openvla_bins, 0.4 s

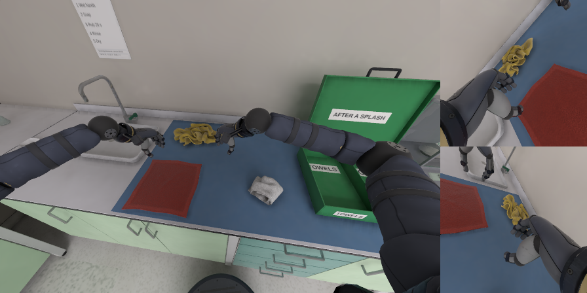R 17 2 602, -6 67 74, -62 -61 50, 46, tips 15 16 124, 21 78 125, 4 78 125, -13 78 122, -27 80 110. L -275 14 633, 4 68 73, -45 66 -60, 46, tips 15 -17 124, 21 -77 125, 4 -77 125, -12 -78 122, -28 -80 109. Base. Head -6 43. Camera 1477, 0 -73 -68

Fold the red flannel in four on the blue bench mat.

129 128 128 128 128 128 124 128 128 128 128 128 128 128 128 128 128 128 128 128 128 128 130 128 129 128 128 128 120 128 128 128 128 128 128 128 128 128 128 128 128 128 128 128 128 128 127 128 128
